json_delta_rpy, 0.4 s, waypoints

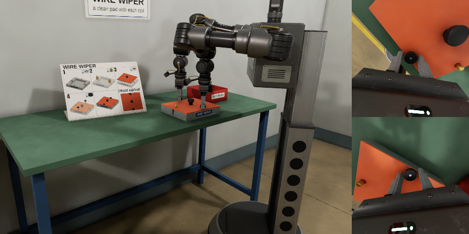R 498 -188 67, 0 0 -100, 1 -100 0, 41. L 354 -54 67, 0 0 -100, 1 -100 0, 41. Base. Camera 290 1439 481, 13 -94 -31, -99 -15 2

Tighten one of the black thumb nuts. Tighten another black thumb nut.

{"right": {"position": {"x": 0.8, "y": 0.9, "z": 0.4}, "rotation": {"roll": 0.0, "pitch": 0.0, "yaw": 57.7}}, "left": {"position": {"x": 0.1, "y": -0.2, "z": 0.2}, "rotation": {"roll": 0.0, "pitch": -0.2, "yaw": 57.9}}, "base": {"forward": -0.1, "left": 0.0, "turn_left": 0.0}}
